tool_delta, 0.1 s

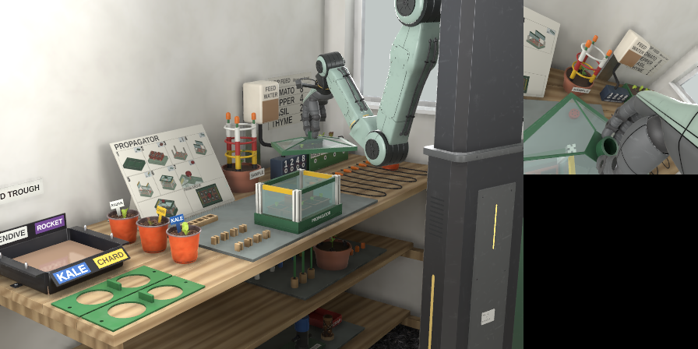R 163 413 2173, 0 100 0, -20 0 98, 25, tips 20 32 148, 31 77 150, 7 76 150, -13 52 68. Camera 684, 0 25 97, 100 1 0

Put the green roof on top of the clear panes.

R517476511500500481485t501518495i499491497m500491497r500500500
